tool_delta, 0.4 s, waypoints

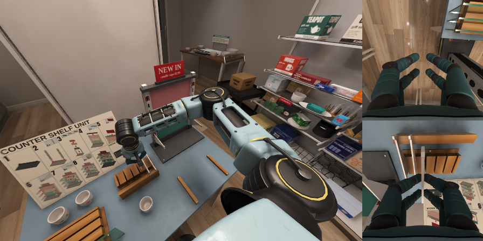R -212 497 325, -16 97 21, -80 0 -60, 0, tips 19 -6 130, 19 7 131, -19 7 130, -19 -7 130. L -480 403 -289, 1 100 0, 76 0 65, 12, tips 19 15 131, 19 -14 131, -19 -14 131, -19 14 131. Base. Head -40 40. Camera 1386, 0 64 77, 100 0 0

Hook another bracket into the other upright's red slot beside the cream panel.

R464400440500499501500t500521488i500468479m500469479r500529479 L500500500500500500501t500500500i500500500m500500500r500500500 B500500500
